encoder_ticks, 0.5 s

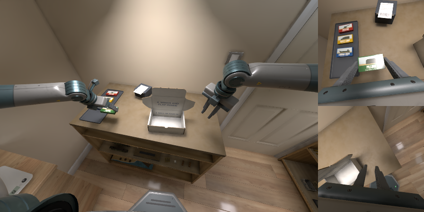R joints 105 47 -101 126 -93 81 -56, 532 -210 189, 19 1 -98, -70 -70 -14, 30. L joints 105 70 -118 126 -118 60 -121, 577 379 118, 46 -3 -89, -8 -100 0, 98. Torso joints 748. Base. Camera 136 9 616, 71 7 -71, 10 -100 0
3237,2588,897,3487,985,2972,1414,30,3245,2848,707,3478,704,2733,676,98,748,0,0,2048

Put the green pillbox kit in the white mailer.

3239,2589,898,3488,987,2973,1414,30,3200,2597,753,3558,639,2872,1044,94,746,0,0,2048
